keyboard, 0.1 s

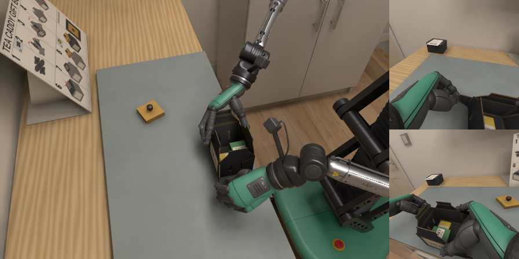R 73 665 521, 15 71 -69, -98 -1 -22, 92, tips 16 -5 125, 21 105 124, 4 99 126, -12 99 122, -28 105 102. L 53 682 391, -41 77 48, 75 -1 66, 0, tips 14 -45 123, 20 -55 125, 4 -50 125, -12 -47 122, -28 -49 109. Base. Camera 742, -1 77 63, 100 2 0

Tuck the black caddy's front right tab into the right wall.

R> x15 L> a5 w3 q1
